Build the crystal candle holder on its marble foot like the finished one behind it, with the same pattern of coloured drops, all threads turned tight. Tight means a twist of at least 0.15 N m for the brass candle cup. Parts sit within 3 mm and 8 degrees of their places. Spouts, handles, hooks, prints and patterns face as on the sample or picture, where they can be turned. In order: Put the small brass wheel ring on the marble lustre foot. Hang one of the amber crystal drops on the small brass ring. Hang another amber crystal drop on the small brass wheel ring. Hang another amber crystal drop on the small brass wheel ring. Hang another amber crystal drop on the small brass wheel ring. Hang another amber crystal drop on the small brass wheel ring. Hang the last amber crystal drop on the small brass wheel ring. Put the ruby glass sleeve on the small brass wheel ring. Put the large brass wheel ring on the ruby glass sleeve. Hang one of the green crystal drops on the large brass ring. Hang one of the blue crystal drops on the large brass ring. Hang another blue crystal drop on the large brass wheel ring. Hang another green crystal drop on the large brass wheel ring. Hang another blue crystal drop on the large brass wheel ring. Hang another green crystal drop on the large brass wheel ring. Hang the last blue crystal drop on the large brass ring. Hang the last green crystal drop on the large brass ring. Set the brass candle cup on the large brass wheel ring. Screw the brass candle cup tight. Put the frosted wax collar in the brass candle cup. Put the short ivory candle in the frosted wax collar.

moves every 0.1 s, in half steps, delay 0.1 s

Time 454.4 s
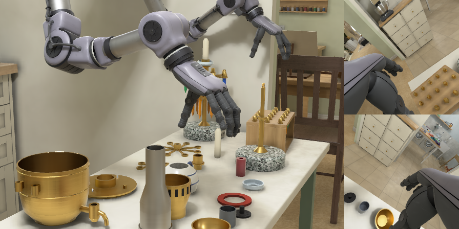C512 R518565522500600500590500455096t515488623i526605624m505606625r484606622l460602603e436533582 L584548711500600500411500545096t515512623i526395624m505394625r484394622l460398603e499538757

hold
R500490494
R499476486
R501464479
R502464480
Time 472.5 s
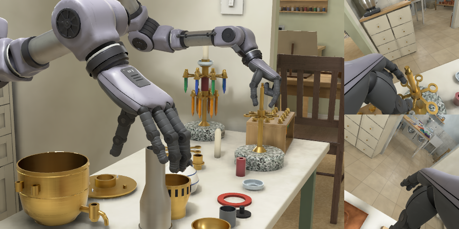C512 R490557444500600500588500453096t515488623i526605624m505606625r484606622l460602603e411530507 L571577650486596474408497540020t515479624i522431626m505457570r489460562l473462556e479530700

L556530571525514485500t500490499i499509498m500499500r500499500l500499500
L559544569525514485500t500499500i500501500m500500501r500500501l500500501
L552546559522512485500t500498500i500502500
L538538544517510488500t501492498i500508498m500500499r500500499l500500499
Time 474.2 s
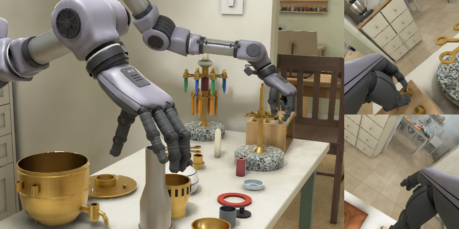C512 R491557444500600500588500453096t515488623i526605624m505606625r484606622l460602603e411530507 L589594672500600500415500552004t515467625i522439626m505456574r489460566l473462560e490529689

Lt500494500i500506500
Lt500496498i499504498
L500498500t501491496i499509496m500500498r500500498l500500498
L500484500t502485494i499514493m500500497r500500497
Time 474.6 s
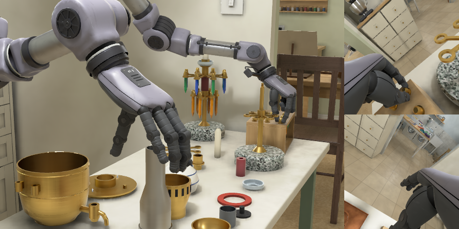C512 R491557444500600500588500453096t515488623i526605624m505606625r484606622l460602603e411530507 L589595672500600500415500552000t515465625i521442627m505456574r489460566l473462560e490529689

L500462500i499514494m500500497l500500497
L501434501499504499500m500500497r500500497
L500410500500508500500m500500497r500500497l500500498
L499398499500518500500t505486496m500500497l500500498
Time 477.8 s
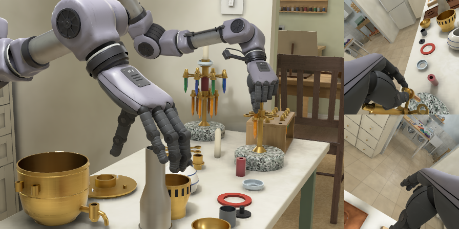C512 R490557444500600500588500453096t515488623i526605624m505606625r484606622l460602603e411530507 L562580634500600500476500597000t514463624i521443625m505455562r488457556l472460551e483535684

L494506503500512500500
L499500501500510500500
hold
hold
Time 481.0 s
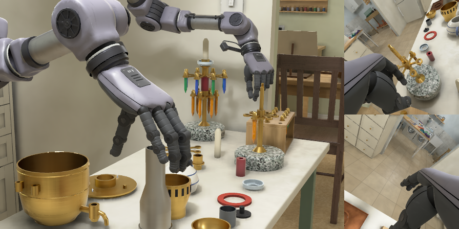C512 R491557444500600500588500453096t515488623i526605624m505606625r484606622l460602603e411530507 L566577670499600500462500593012t515473624i522434626m505457574r489460566l473462559e483515714

L514550546501482499500
L510538528
L505518513
hold
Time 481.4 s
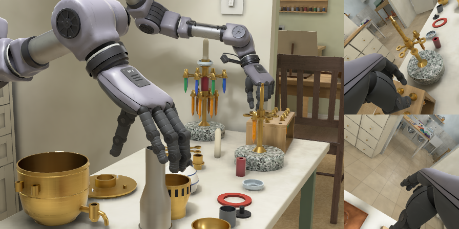C512 R490557444500600500588500453096t515488623i526605624m505606625r484606622l460602603e411530507 L569587679500600500452500588012t515473624i522434626m505457574r489460566l473462559e483517712

hold
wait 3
L501500499
hold
hold
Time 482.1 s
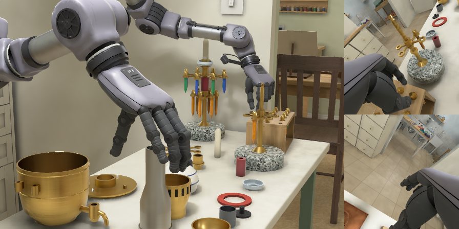C512 R491557444500600500588500453096t515488623i526605624m505606625r484606622l460602603e411530507 L570587679500600500452500588012t515473624i522434626m505457574r489460566l473462559e483518712

hold
L501518501
L500534503t500498500i500502500
L499538501t500495500i500505500
L500530500t500495500
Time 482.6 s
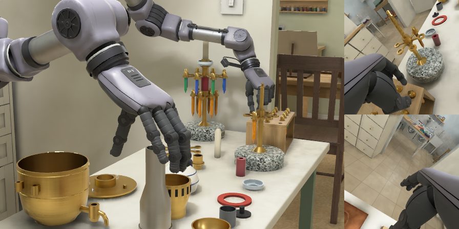C512 R491557444500600500588500453096t515488623i526605624m505606625r484606622l460602603e411530507 L570591679500600500452500588012t515473624i522435626m505457574r489460566l473462559e483520709

L501518499t500495500i500506500
Lt500496500i500506500
Lt500496500i500506500
Lt500496500
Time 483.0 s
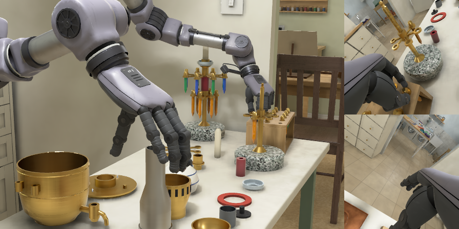C512 R490557444500600500588500453096t515488623i526605624m505606625r484606622l460602603e411530507 L570595679500600500452500588002t515467625i521442626m505457574r489460566l473462559e484522706

Lt501495499i500505498
Lt501490496i499510495m500500497r500499498l500500498
L499498501t502486494i499514493r500500497
L500484500t502486495i499514494m500500497l500500497
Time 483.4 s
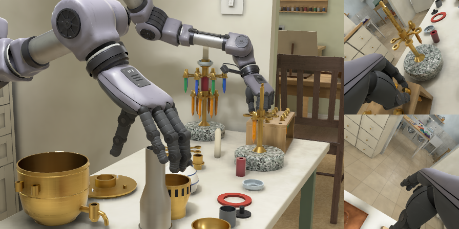C512 R491557444500600500588500453096t515488623i526605624m505606625r484606622l460602603e411530507 L570595679500600500452500588000t515465625i521443626m505457573r489460565l473462559e484522706

L501464501m500500497r500500497
L501438501m500500497r500500497l500500498
L500418500m500500497l500500498
L500406500m500500497r500500497l500500498
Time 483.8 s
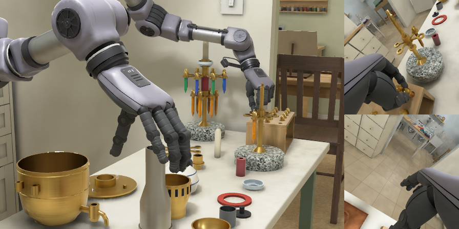C512 R490557444500600500588500453096t515488623i526605624m505606625r484606622l460602603e411530507 L570588679500600500452500588000t514465624i521444625m505457569r489460561l473462556e483518711

L501408496
L505416483m500500497r500499497l500499498
L509428467
L512448449
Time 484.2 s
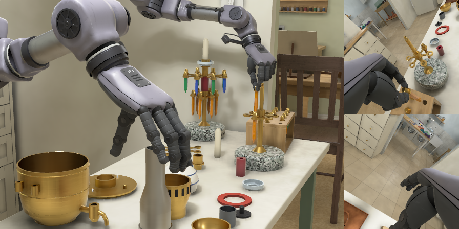C512 R491557445500600500588500453096t515488623i526605624m505606625r484606622l460602603e411530507 L570568677500600501452500588000t514465624i521444625m505457566r489460558l473462554e484504722

L519458433m500499498r500499499l500499498
L524474413
L526486401
L526494399m500499499r500499499l500499499
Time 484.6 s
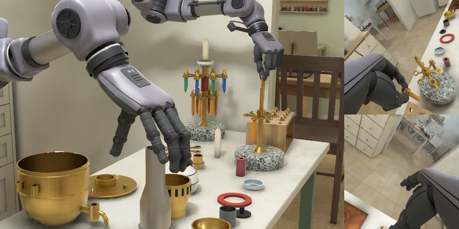C512 R491557445500600500588500453096t515488623i526605624m505606625r484606622l460602603e411530507 L574559664500600500452500588000t514465624i521444625m505456563r488458557l472461551e488511714

L525498408
L520500428
L514500453
L506500479
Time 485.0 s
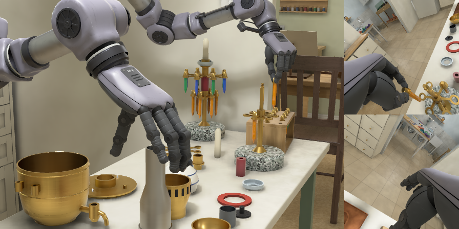C512 R491557444500600500588500453096t515488623i526605624m505606625r484606622l460602603e411530507 L578558644500600500452500588000t514464624i521444625m505455562r488457556l472460550e494525692

L501500493
hold
hold
L497512503
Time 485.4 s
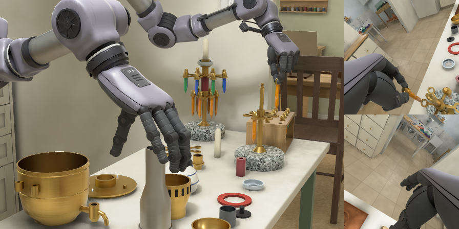C512 R491557445500600500588500453096t515488623i526605624m505606625r484606622l460602603e411530507 L579558641500600500452500588000t514464624i521444625m505455562r488457556l472460550e495526688

L495524506
L493532505t504487496
L499534501
L500548500
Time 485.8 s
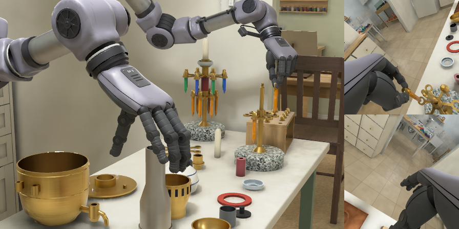C512 R490557444500600500588500453096t515488623i526605624m505606625r484606622l460602603e411530507 L578562642500600500452500588000t514464624i521444625m505455562r488457556l472460550e493527688

L499562501
L499566501
L500560500
L501546499
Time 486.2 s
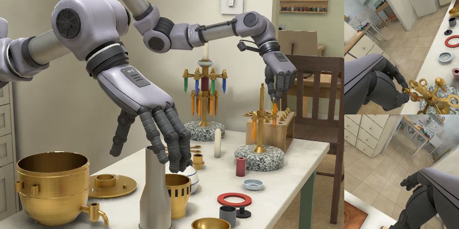C512 R490557444500600500588500453096t515488623i526605624m505606625r484606622l460602603e411530507 L578574642500600500452500588000t515465624i521444625m505455562r488457556l472460550e491530685

L500530500
L501512501
L500504500
hold
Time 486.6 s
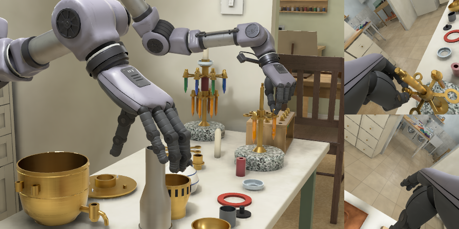C512 R491557444500600500588500453096t515488623i526605624m505606625r484606622l460602603e411530507 L578581642500600500452500588000t515465624i521444625m505455562r488457556l472460550e490532682

hold
Lt502490497i499510496
Lt501497499i500504499
Lt500501500i500499500
hold
Lt500501500i500499500
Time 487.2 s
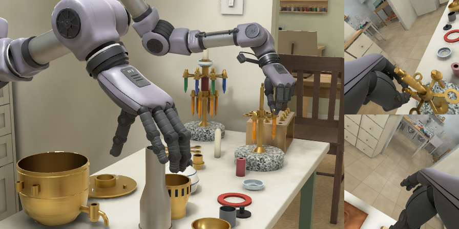C512 R491557444500600500588500453096t515488623i526605624m505606625r484606622l460602603e411530507 L578582642500600500452500588002t515466624i521443625m505455562r488457556l472460550e490532682

hold
Lt500502500i500498500
hold
Lm500500501
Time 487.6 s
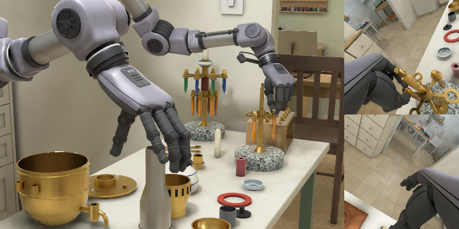C512 R491557444500600500588500453096t515488623i526605624m505606625r484606622l460602603e411530507 L578582642500600500452500588004t515467624i521441626m505455562r488457556l472460550e490532682

Li500498500m500501505r500502505l500501504
L500496500t500501500i500498500m500501506r500501505
L500482503500498500500t500504500i500495500m500500506r500500506l500501504
L500470506500492500500m500500506r500501506l500501504
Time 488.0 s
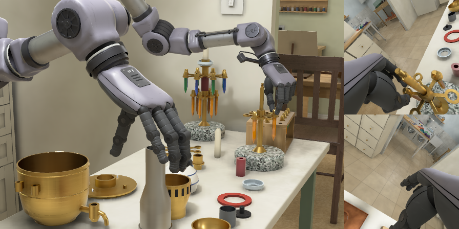C512 R490557444500600500588500453096t515488623i526605624m505606625r484606622l460602603e411530507 L578581642500600500452500588006t514469624i522438625m505456567r488459560l472461554e490532682

L504468525500482500500m500501505l500501504
L505478548500474500500m500501504r500501503l500501504
L506498576500462500500
L509516596500452500500r500500501
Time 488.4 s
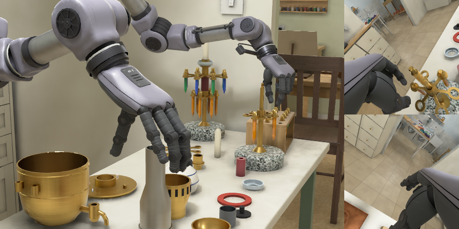C512 R491557444500600500588500453096t515488623i526605624m505606625r484606622l460602603e411530507 L579575650500600500439500580011t514472624i522435625m505457573r489460565l473462559e489530689

L508530603500448500500
L508536603500448500500
L508538600500450500500
L509534593501452499500
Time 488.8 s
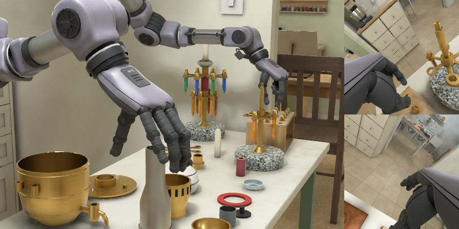C512 R490557444500600500588500453096t515488623i526605624m505606625r484606622l460602603e411530507 L581582671499600500414499551011t514472624i522435625m505457574r489460566l473462559e483526701

L507526572501462499500
L503520549501474499500
L501512525
L500504508
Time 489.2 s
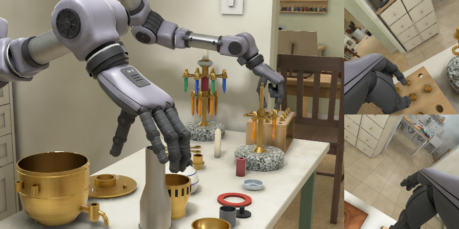C512 R491557444500600500588500453096t515488623i526605624m505606625r484606622l460602603e411530507 L583587685500600500404500529011t514472624i522435625m505457574r489460566l473462559e480525705

L500500500500500500500
hold
L500504500
L499520499
L500534497t501499500i500501500
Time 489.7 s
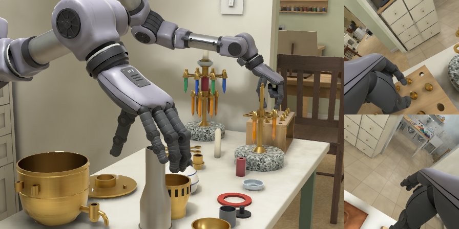C512 R491557444500600500588500453096t515488623i526605624m505606625r484606622l460602603e411530507 L583587686500600500404500529011t514472624i522435625m505457574r489460566l473462559e480526704

L500538497t501496500i500505500
L501530499
L500518500t500496500i500505500
Lt500497500i500505500
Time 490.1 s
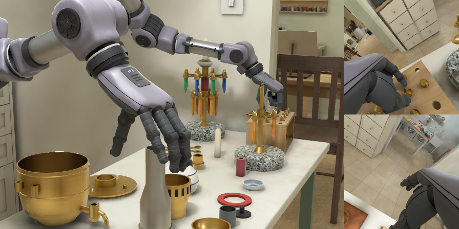C512 R491557444500600500588500453096t515488623i526605624m505606625r484606622l460602603e411530507 L583594685500600500404500529007t515469624i522438626m505457574r489460566l473462559e481528701

Lt500497500i500505500
Lt500497500i500505500
Lt500501500i500502499
Lt500495498i499506497m500500499r500500499l500500499
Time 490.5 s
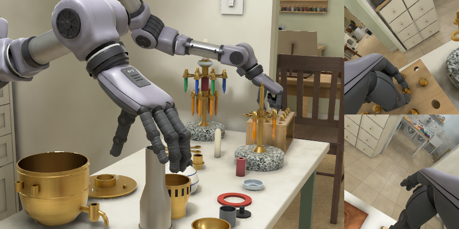C512 R491557444500600500588500453096t515488623i526605624m505606625r484606622l460602603e411530507 L583595685500600500404500529002t515467624i521443626m505457574r489460566l473462559e481528700

L500498500t501489496i499511495m500500497r500500497l500500497
L500482500t502485495i499512495
L500460500t502487496m500500497r500500497
L500432503i499512495m500500497r500500497l500500498
